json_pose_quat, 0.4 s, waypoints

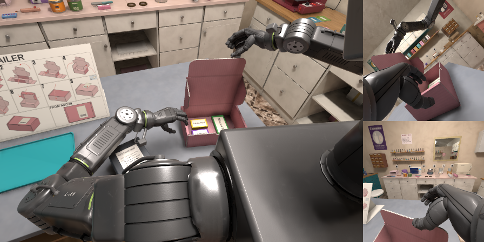R 587 -53 333, 11 71 -70, 99 2 17, 42, tips 13 12 104, 18 67 105, 3 66 105, -10 67 102, -23 69 92. L 453 128 102, 13 -58 -80, -18 78 -59, 42, tips 12 -12 105, 17 -67 105, 3 -67 105, -10 -67 102, -23 -69 91. Base. Camera -29 213 685, 65 -12 -75, -13 -99 5
{"right": {"position": [0.587, -0.053, 0.333], "rotation": [0.216, -0.623, -0.680, -0.322], "gripper": 0.042, "thumb": [0.013, 0.012, 0.104], "index": [0.018, 0.067, 0.105], "middle": [0.003, 0.066, 0.105], "ring": [-0.010, 0.067, 0.102], "little": [-0.023, 0.069, 0.092]}, "left": {"position": [0.453, 0.128, 0.102], "rotation": [0.034, -0.109, 0.943, -0.311], "gripper": 0.042, "thumb": [0.012, -0.012, 0.105], "index": [0.017, -0.067, 0.105], "middle": [0.003, -0.067, 0.105], "ring": [-0.010, -0.067, 0.102], "little": [-0.023, -0.069, 0.091]}, "base": [0.000, 0.000, 0.000]}

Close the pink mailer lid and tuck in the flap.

{"right": {"position": [0.586, -0.040, 0.337], "rotation": [0.215, -0.623, -0.679, -0.324], "middle": [0.003, 0.067, 0.106], "little": [-0.023, 0.068, 0.092]}, "left": {"position": [0.452, 0.123, 0.096], "rotation": [0.035, -0.108, 0.944, -0.310], "thumb": [0.013, -0.012, 0.105]}}
